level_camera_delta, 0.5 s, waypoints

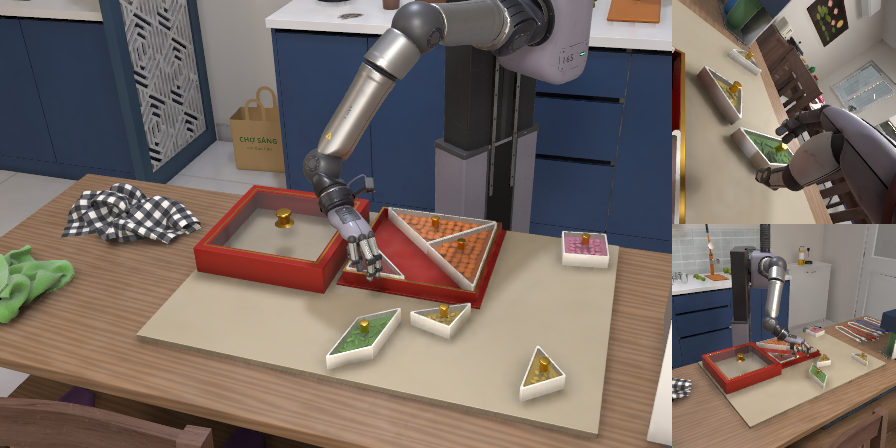R 11 753 1109, 12 95 -27, 38 -30 -87, 43, tips 12 11 105, 20 67 106, 6 66 106, -8 34 55. Base. Camera 852, -3 51 86, 100 6 0

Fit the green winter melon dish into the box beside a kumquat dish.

R493508419493577499501t500499499i500500500m500500499r500500500 B500500500
